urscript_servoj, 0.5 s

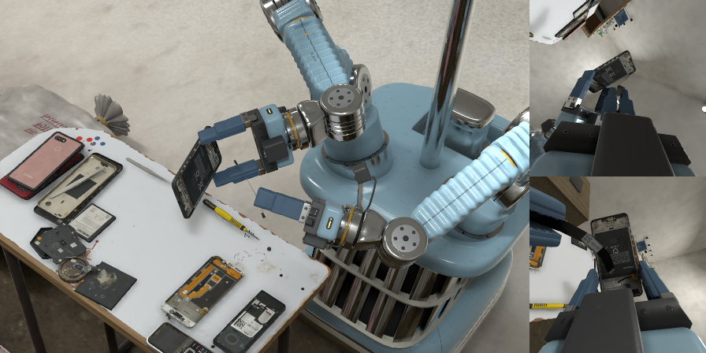R joints -19 27 32 85 -106 90 16, 605 -104 180, 80 -57 -20, 1 -31 95, 74. L joints -5 23 5 87 90 56 20, 620 10 174, 38 -91 16, 62 38 69, 9. Torso joints 203. Camera 1353 566 1192, -55 -42 -73, -62 79 1
servoj([-0.3304, 0.4774, 0.5631, 1.4848, -1.8449, 1.5702, 0.2865]) # right
rq_move(53) # right
servoj([-0.0897, 0.4042, 0.0834, 1.5188, 1.5774, 0.9774, 0.3486]) # left
rq_move(231) # left
set_torso([0.203])

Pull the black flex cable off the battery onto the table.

servoj([-0.2210, 0.4812, 0.6191, 1.3355, -1.5718, 1.4934, 0.3825]) # right
rq_move(80) # right
servoj([-0.1890, 0.3394, -0.0201, 1.4913, 1.2157, 0.8473, 0.8873]) # left
rq_move(255) # left
